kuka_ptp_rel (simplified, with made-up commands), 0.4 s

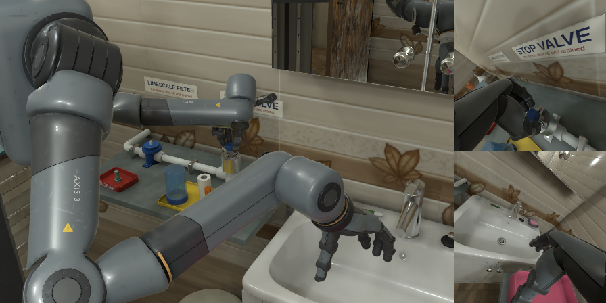R joints -32 35 15 131 38 -63 4, 390 -426 215, 0 1 -100, 100 0 0, 96, tips 17 -13 122, 29 106 123, 6 107 125, -18 107 121. L joints 27 9 -36 72 -10 -106 117, 569 183 127, 1 1 -100, -11 -99 -1, 32, tips 17 -22 124, 26 -71 124, 6 -71 125, -13 -41 66. Torso joints 910. Base. Camera -157 -917 819, 48 74 -48, 82 -56 -5

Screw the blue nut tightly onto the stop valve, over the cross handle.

R: PTP_REL {A1 0.26, A2 0.14, A3 0.04, A4 -0.45, A5 0.28, A6 0.05, A7 -0.15}
L: PTP_REL {A1 0.40, A2 -0.27, A3 -0.05, A4 -0.71, A5 0.07, A6 -0.01, A7 0.13}
L: GRIP(23.2)
L: SET_thumb({thumb_x -0.1, thumb_y -4.8, thumb_z 0.5})
L: SET_index({index_x -0.5, index_y 4.4, index_z 0.0})
L: SET_middle({middle_x 0.0, middle_y 5.9, middle_z 0.0})
